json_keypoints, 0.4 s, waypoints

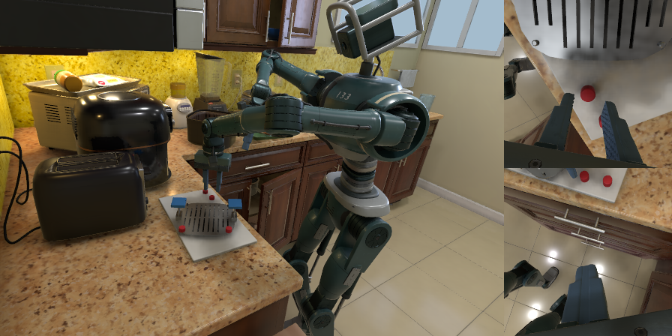R 361 -142 149, 27 34 -90, 78 -62 0, 0. L 493 -7 57, 0 0 -100, 94 -33 0, 31. Base. Camera 577 883 549, -21 -88 -42, -98 20 8
{"right": {"points": [329.2, -183.5, 256.6, 353.6, -136.2, 148.6, 369.3, -148.7, 148.5]}, "left": {"points": [493.0, -6.7, 176.5, 517.5, -15.1, 56.6, 469.4, 1.6, 56.4]}, "base": [0.0, 0.0, 0.000]}

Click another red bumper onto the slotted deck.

{"right": {"points": [329.1, -183.2, 256.7, 353.3, -135.8, 148.7, 369.2, -148.5, 148.7]}, "left": {"points": [493.6, -4.9, 145.9, 518.1, -13.3, 26.0, 470.1, 3.4, 25.8]}, "base": [-0.7, 0.0, 0.000]}
